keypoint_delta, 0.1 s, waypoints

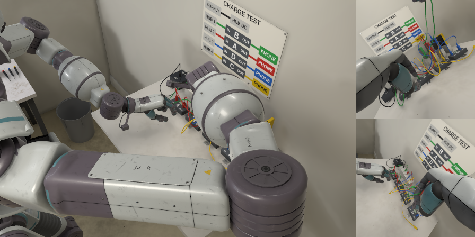R 84 786 789, 0 100 0, 29 0 96, 0, tips 24 50 133, 28 65 135, 9 55 79. L -42 989 951, 53 82 21, -76 57 -30, 10, tips 21 -37 153, 23 -79 155, 8 -55 93. Base. Camera 1882, 0 73 69, 100 0 0

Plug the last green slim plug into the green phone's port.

R502520480499500501505500499t502507497i502493497m500500500 L501499500494503499501499502t500500501i500500500m500500500 B500500500
